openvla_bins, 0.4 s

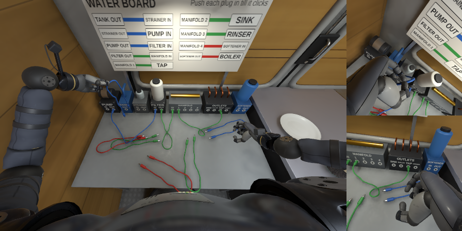R 307 96 595, -47 40 79, 27 -78 56, 14, tips 17 26 106, 17 67 107, 6 44 74, -10 40 66, -21 39 60. L -295 -149 540, 80 4 60, 56 32 -76, 0, tips 17 -38 108, 19 -52 109, 6 -45 63, -10 -43 56, -22 -42 51. Base. Head -6 54. Camera 703, 0 -58 -81

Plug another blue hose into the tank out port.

128 128 128 128 128 128 38 128 128 128 128 128 128 128 128 128 128 128 128 128 128 128 126 183 156 131 118 138 0 128 128 128 128 128 128 128 128 128 128 128 128 128 128 128 128 128 128 128 128
